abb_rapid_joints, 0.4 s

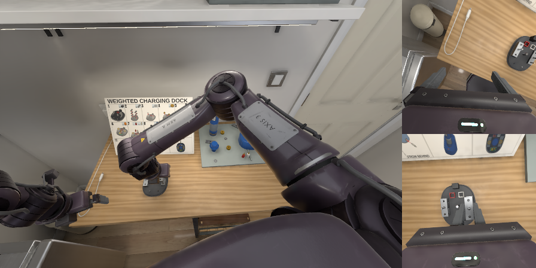R joints 94 0 -117 91 -70 -15 21, 469 16 75, 32 -12 -94, -33 -94 1, 19. L joints 115 67 -130 128 -63 -15 146, 413 270 135, 24 0 -97, 0 -100 0, 110. Torso joints 863. Base. Camera 129 -27 672, 61 -27 -75, -40 -92 0
T_ROB_R: MoveAbsJ [93.9,0.0,-116.9,91.1,-70.3,-15.4,20.9], vmax, fine, tool0;
T_ROB_R: g_MoveTo 18.9;
T_ROB_L: MoveAbsJ [114.6,67.3,-129.5,127.9,-63.2,-14.7,145.7], vmax, fine, tool0;
T_ROB_L: g_MoveTo 110.0;
Set_torso [863.2];
Set_base [0.0,0.0,0.0];

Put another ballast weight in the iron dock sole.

T_ROB_R: MoveAbsJ [93.4,0.0,-117.1,90.7,-69.8,-15.7,20.7], vmax, fine, tool0;
T_ROB_R: g_MoveTo 0.0;
T_ROB_L: MoveAbsJ [114.6,67.5,-129.6,127.9,-63.1,-14.7,145.5], vmax, fine, tool0;
Set_base [0.0,-0.1,0.0];
